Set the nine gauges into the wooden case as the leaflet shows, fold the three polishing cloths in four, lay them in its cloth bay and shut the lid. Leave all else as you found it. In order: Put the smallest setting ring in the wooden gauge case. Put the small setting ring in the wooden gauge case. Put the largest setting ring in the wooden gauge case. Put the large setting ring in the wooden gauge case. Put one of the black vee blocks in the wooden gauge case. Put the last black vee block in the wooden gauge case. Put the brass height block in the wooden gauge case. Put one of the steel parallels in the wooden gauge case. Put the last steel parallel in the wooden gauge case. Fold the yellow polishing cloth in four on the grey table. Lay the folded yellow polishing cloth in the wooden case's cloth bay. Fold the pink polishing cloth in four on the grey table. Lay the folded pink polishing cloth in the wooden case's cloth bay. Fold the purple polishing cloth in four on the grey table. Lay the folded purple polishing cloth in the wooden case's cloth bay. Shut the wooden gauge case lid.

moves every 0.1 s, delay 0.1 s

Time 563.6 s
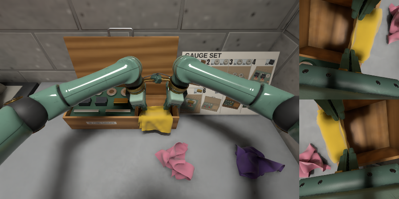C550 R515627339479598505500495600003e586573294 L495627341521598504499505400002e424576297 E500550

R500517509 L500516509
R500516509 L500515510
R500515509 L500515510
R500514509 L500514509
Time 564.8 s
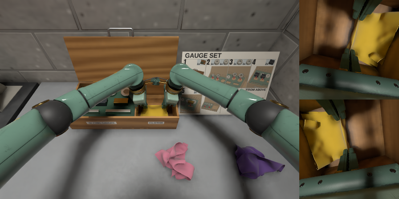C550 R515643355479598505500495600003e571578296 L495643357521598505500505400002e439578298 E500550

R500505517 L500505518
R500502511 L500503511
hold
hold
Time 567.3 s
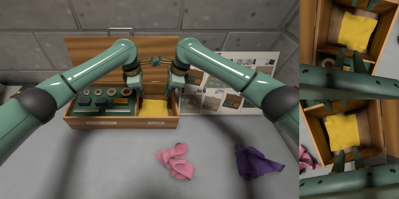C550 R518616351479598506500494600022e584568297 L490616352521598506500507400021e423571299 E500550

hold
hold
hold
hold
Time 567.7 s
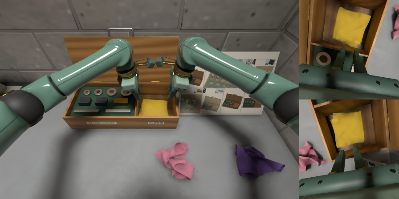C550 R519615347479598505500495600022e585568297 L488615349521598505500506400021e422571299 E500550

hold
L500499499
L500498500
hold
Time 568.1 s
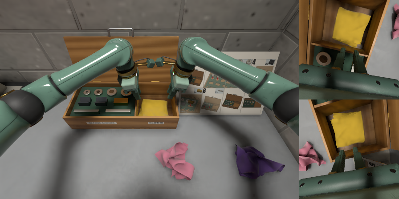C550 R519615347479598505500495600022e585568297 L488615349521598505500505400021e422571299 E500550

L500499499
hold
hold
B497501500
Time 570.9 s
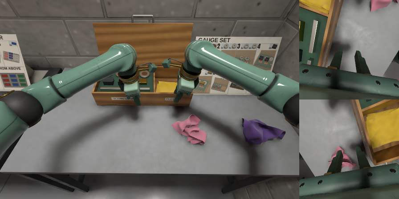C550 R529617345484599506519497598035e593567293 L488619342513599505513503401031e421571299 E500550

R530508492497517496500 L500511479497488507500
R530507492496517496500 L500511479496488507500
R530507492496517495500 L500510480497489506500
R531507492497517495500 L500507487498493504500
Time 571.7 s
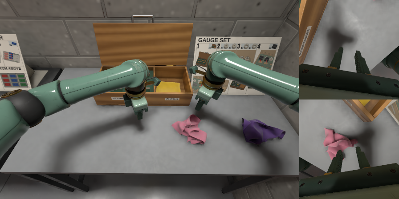C550 R554624338498600501563500577035e607565285 L488625332500600501533501406031e423571299 E500550

hold
hold
hold
hold
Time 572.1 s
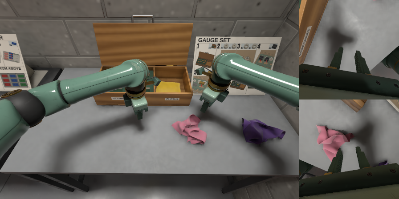C550 R558625337500600500568500573035e608564285 L488625332500600501533501406031e423571299 E500550

R508498496500496500500 L511501493500495500500
R516498492500493500500 L522503488500489500500
R521498490500491500500 L529503485500486500500
R521498490500491500500 L529503485500486500500
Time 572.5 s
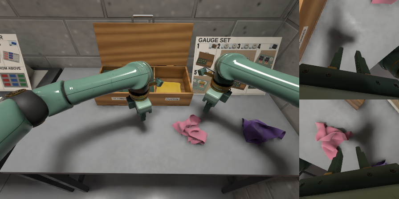C550 R562624335500600500563500578035e612564281 L494626329500600500543501410031e428571300 E500550

R519497490500491500500 L528503486500486500500
R519497490500491500500 L527504486500486500500
R520497490500492500500 L527503486500486500500
R520498490500492500500 L527503485500486499500
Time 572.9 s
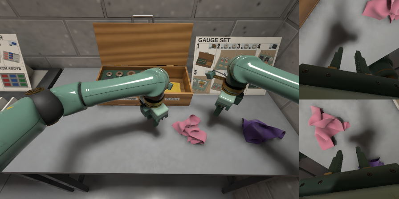C550 R570623331500600500552500585035e618562275 L506627323499600500560501420031e438571301 E500550

R520498491500491500500 L527503485500486499500e523505497
R519498491500491500500 L528504485500486500500
R519497491500491500500 L528505487500487500500
R519498491500492500500 L527506488500487500494
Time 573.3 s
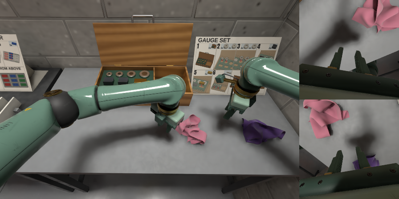C550 R578623328500600500541500591035e623561269 L517629317499600500575501434031e448573299 E500550

R512498494500495500500 L526507491500487499500
R504499497 L526508493501487499500
L526510495501488500500
L526511496500489500500
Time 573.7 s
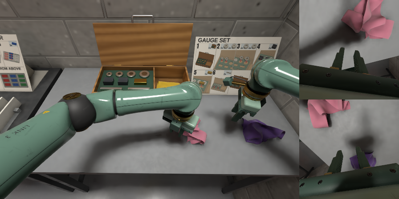C550 R582622326499600500535500594035e625560266 L528633313500600500586500450025e459574297 E500550

L527511497500488499500
L524510497501489499500
L515506498501493499500
hold
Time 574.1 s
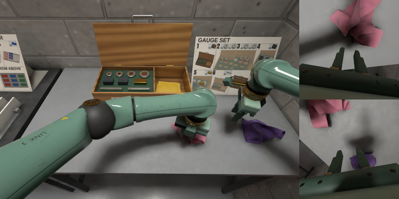C550 R582622326500600500535500594035e624560266 L538637312500600500593500464025e469574292 E500550

hold
hold
hold
L501509500500496500494
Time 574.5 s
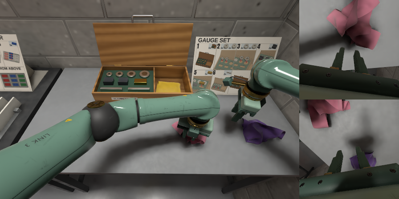C550 R582622326500600500535500594035e625560266 L539637312500600501594500465025e469574292 E500550

L501519501500492500500
L500524501500491500500
L500522502500492500500
L502520503500494500500
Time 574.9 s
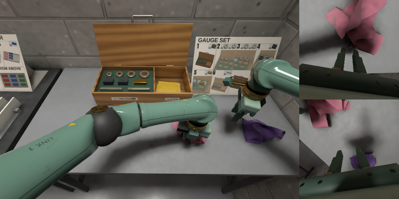C550 R582622326500600500535500594035e624560266 L539645312500600500597500475019e472578289 E500550

L503518506
L502513505
L501507503
L500503501
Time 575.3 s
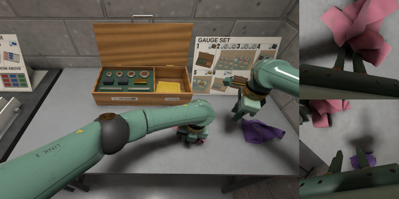C550 R582622326500600500535500594035e624560267 L540651314500600500598500478019e476578286 E500550

hold
hold
L499503500500500500495
hold
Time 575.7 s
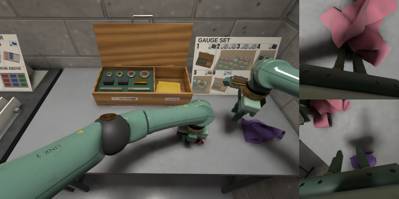C550 R582622326500600500535500594035e625560267 L541652315501600500598499478014e476578286 E500550

hold
hold
L498503500500500501495
hold
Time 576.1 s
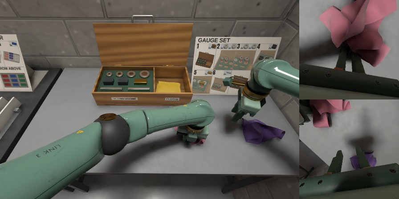C550 R582622326500600500535500594035e625560267 L541652315501600501598499478009e476578286 E500550

L498503500500500501491
hold
hold
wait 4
L498496499
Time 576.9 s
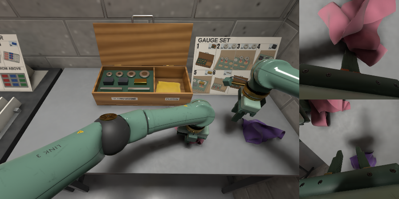C550 R582622326500600500535500594035e625560267 L541651315500600501598500478000e476578286 E500550

L498488497
L496482496
L492481495500501500532
L486482494499507500500
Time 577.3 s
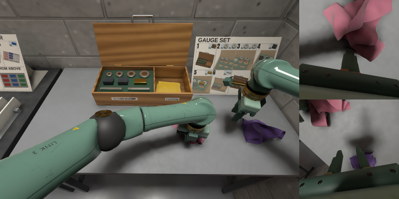C550 R582622326499600500535500594035e624560266 L539646313500600501597500478012e471578289 E500550

L480482493499513500500
L474482492500516501500e468496516
R498500500 L471482491500517501500
R490503504 L469482491499517501500
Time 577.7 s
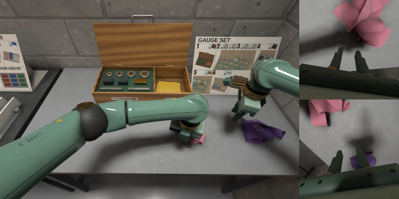C550 R582622326499600500535500594035e624560267 L529638310500600501591500458032e458576295 E500550

R481507508500499500500 L469482491499517500500
R476510510 L468484493499517500500
R475510511500499500500 L466485494499517501500
R475510511500499499500 L464487496499515501500
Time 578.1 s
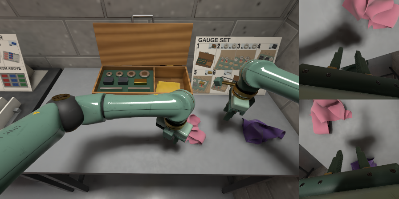C550 R573626330499600500534500594035e619563273 L516631307501600501578500438032e443574299 E500550

R475509510500498500500 L461489498499512501500
R474509510 L458491501499511501500
R475510510500499500500 L457492503500511501500
R475510510 L456493503500511501500e459497494
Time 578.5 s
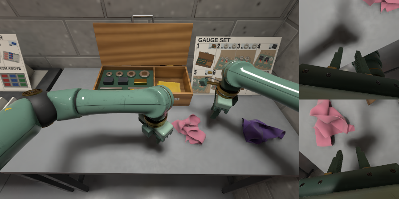C550 R563630334500600499532501595035e611567280 L500627308500600501567501425032e427572300 E500550

R475509510501499500500 L456493503499510500500e459498491
R475509510501498500500 L457493503499510500500e460496489
R477509510 L457493503500511501500e461494488
R486505506 L457493503500511501500e463494486
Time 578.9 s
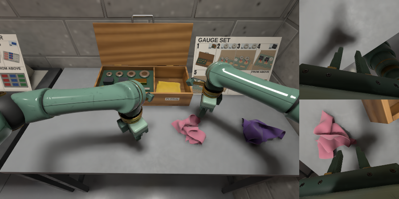C550 R553634339500600500530500595035e602571286 L482624310500600501555500416032e410570295 E500550

R495502502 L457493503499510501500
L457493503499510500500
L458493502500510500500
R500499499 L457493503500510501500
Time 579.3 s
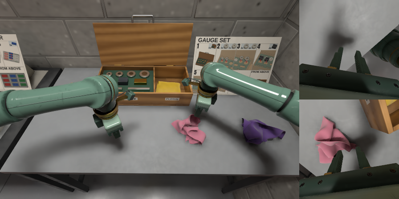C550 R551635339500600500530500595035e601571287 L463621311501600500541500409032e394567288 E500550

L461494503500509501500
L475496502500506500500
hold
hold
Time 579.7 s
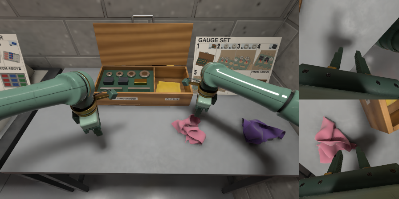C550 R552635339500600500530500595035e601571287 L453620312501600501533500406032e386565282 E500550

hold
hold
hold
R500507500500499500500
R499515500500498500500
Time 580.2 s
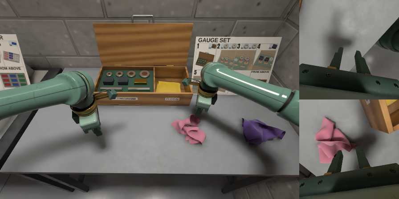C550 R552636339500600500530500595035e601571287 L453620312500600500533500406032e386565282 E500550

R499520499500497500500
R499519500
R499519499500498500500
R499517499500498500500
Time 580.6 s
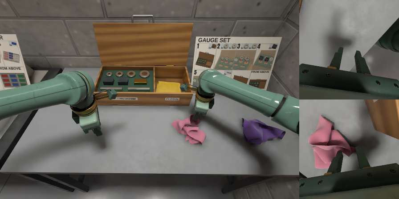C550 R551645339500600500526501596035e599576286 L453620312500600500533500406032e386565282 E500550

R500511499
R500503500
hold
R500499500500499500465
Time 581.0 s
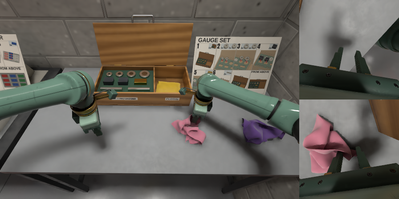C550 R551647339500600500526500597035e598577286 L453620312500600500533500406032e386565282 E500550

hold
hold
hold
hold
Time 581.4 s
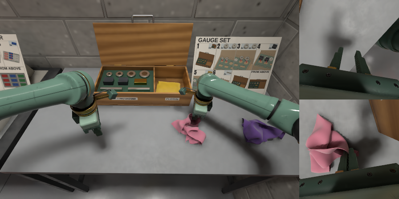C550 R551647339500600499525501597002e598577286 L453620312500600500533500406032e386565282 E500550

hold
R498490498 L496498499
R497480496 L491497499
R498475495 L489497500
R498476494 L489497500
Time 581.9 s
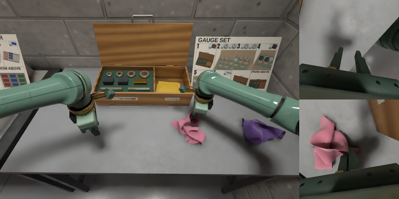C550 R550640338500600500525500597002e600574286 L450619312500600501533500406032e384564280 E500550

R497476495 L490497500
R498476495 L489497500
R497475495 L489497499
R496475495 L489497499
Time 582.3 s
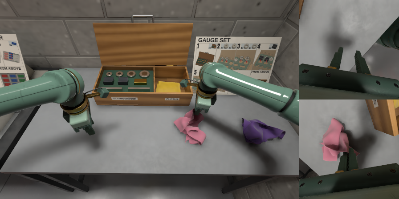C550 R549630336500600500525500597002e602569287 L445618312500600501533500406032e381562277 E500550

R494474495 L490497499
R493473495 L490497500
R489470494 L490497500
R486469494 L489497500
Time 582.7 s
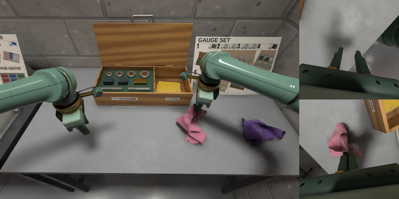C550 R546619334500600500525500597002e603563289 L441617312500600500533500406032e378561275 E500550

R483467495500500500500 L489497499
R482466495 L489497499
R481465494 L489497500
R480465494 L490497500
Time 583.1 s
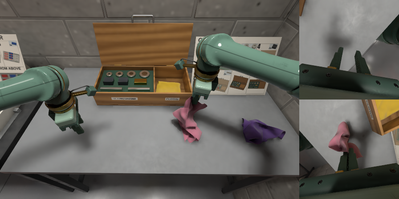C550 R538603331500600500525500597002e601555293 L436615312500600501533500406032e376559272 E500550

R479464495 L490497500
R478465495500500501500 L490497499
R478468495
R477470494 L498499499
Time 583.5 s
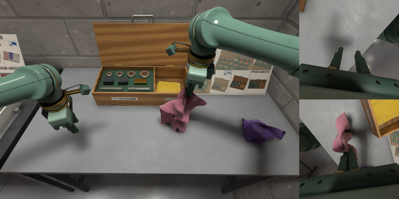C550 R530591330500600501525500597002e595544298 L433615312500600501533500406032e374558269 E500550

R476473495e480482510
R474477496 L500500500
R472480497
R471482497
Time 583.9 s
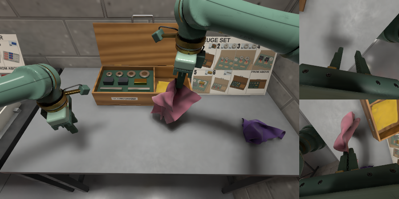C550 R519581328500600500525500597002e586537302 L433615312500600500533500406032e374558269 E500550

R471484496
R470484496
R470484497
R472486497
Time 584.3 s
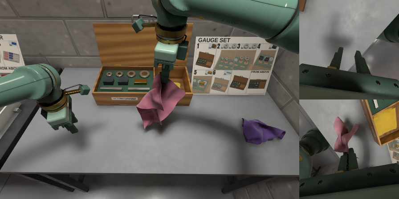C550 R507574327500600500525500597002e575530304 L433615312500600500533500406032e374558269 E500550

R483491498
R494496499500500501500
hold
hold
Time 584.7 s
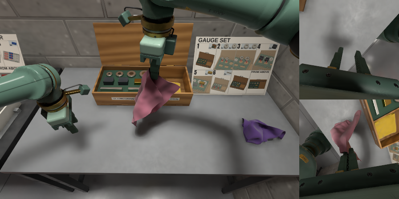C550 R503572327500600500525500597002e571528305 L433615312500600501533500406032e374558269 E500550

hold
hold
hold
hold
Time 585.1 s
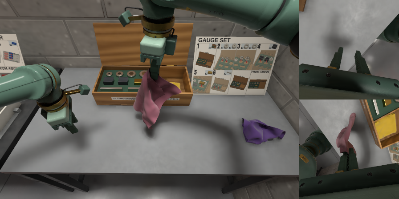C550 R503572327500600500525500597002e572528305 L433615312500600500533500406032e374558269 E500550

hold
hold
hold
hold
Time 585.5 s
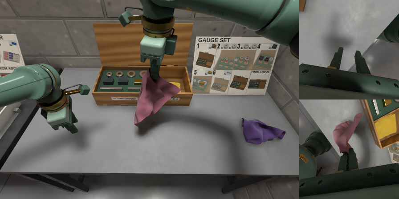C550 R503572327500600500525500597002e572528305 L433615312500600500533500406032e374558269 E500550

hold
hold
hold
hold
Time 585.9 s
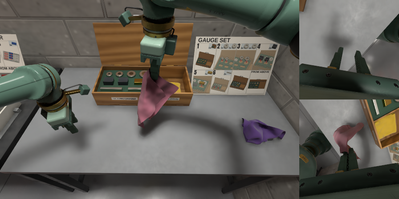C550 R503572327500600500525500597002e572528305 L433615312500600500533500406032e374558269 E500550

hold
hold
hold
hold
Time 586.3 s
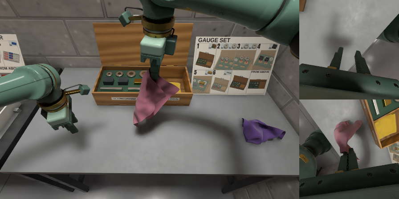C550 R503572327500600500525500597002e572528305 L433615312500600500533500406032e374558269 E500550

hold
hold
hold
hold
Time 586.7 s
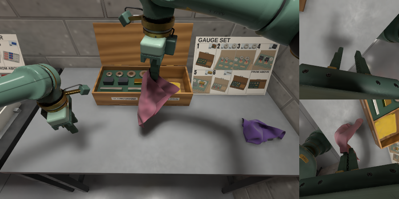C550 R503572327500600500525500597002e572528305 L433615312500600500533500406032e374558269 E500550

hold
hold
hold
hold
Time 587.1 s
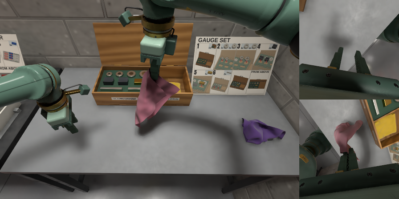C550 R503572327500600500525500597002e572528305 L433615312500600500533500406032e374558269 E500550

hold
hold
hold
hold
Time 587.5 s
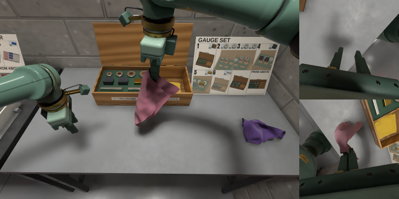C550 R503572327500600500525500597002e572528305 L433615312500600500533500406032e374558269 E500550

hold
hold
hold
hold
hold
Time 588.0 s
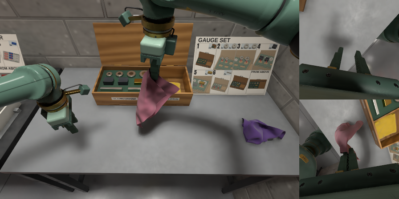C550 R503572327500600500525500597002e572528305 L433615312500600500533500406032e374558269 E500550

hold
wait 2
R502499500500508500500 L508494500502499498513
R505498501500516500500e503495499 L516489501503498495500
R507498501500520500500e507496498 L520487501504497494500
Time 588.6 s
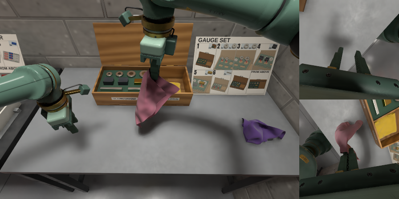C550 R503572327500600500532500595002e572527305 L435613312502600502534501406032e374558270 E500550

R507498501499520500500 L520487501505496493500
R507498502499519500500 L520487501505497493500
R507498502500520500500 L519487501504497493500
R507498502500520500500 L520487501504497494500
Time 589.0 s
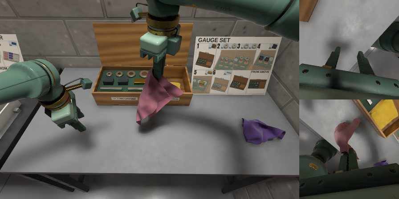C550 R506571328500600500558500582002e575525304 L443608313512599509539504408045e375558271 E500550

R507498501500520500500 L520487501505497494500e504504504
R507498501500520500500 L520487501505497493500
R506498501500519500500 L519487501504497493500
R506497502500519500500 L520487501504497493500
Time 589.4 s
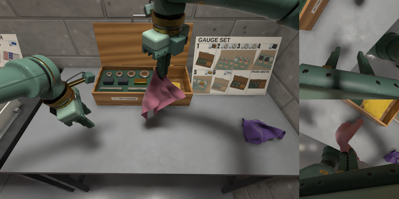C550 R509571328500600500579500562002e577521302 L451603313520597516543506410045e376559273 E500550

R507498502500520500500 L520487502505497493500
R507498502500520500500 L520486501505497493500
R507498501499520500500 L519486501504497494500
R506498501499520500500 L519486501504497494500
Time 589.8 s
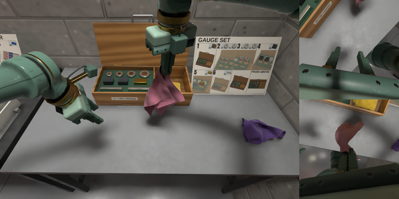C550 R512570329500600500593500537002e579517301 L460597314528593523548507413045e378559275 E500550

R506498501500519500500 L519487501505497493500
R507498502500519500500 L519487501505497493500
R507498501500519500500 L520487501504497493500
R507498502500520500500 L520486502504497494500
